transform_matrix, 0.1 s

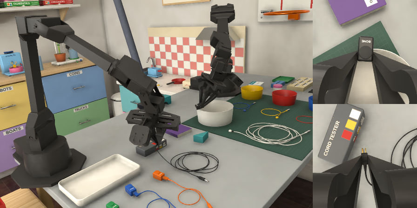R 283 -220 58, -23 30 -93, 90 44 -8, 7. L 241 65 86, -27 -26 -93, -83 55 8, 17. Camera 841 -723 436, -70 64 -33, 69 72 -8
right matrix: -0.383 0.896 -0.226 0.283 0.849 0.438 0.296 -0.220 0.364 -0.078 -0.928 0.058; gripper: 0.007
left matrix: -0.492 -0.829 -0.265 0.241 -0.792 0.552 -0.259 0.065 0.361 0.083 -0.929 0.086; gripper: 0.017

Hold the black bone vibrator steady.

right matrix: -0.225 0.956 -0.188 0.284 0.899 0.278 0.339 -0.217 0.376 -0.093 -0.922 0.061; gripper: 0.000
left matrix: -0.314 -0.920 -0.235 0.259 -0.862 0.380 -0.336 0.017 0.399 0.097 -0.912 0.081; gripper: 0.007
